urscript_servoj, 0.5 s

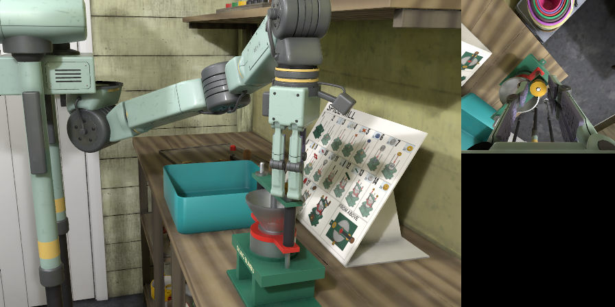R joints 33 107 75 57 -97 -112 129, 503 -550 226, 0 0 -100, -69 -73 0, 36. Torso joints 597. Base. Camera 217 -1175 448, 28 93 -25, 96 -28 1
servoj([0.5840, 1.8755, 1.3008, 0.9930, -1.6907, -1.9575, 2.2567])
rq_move(178)
set_torso([0.597])
set_base([0.000, 0.000, 0.0000])

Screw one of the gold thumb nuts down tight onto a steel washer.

servoj([0.5767, 1.8957, 1.3444, 0.9966, -1.7332, -1.9316, 1.1725])
set_torso([0.598])
set_base([0.000, 0.000, -0.0002])
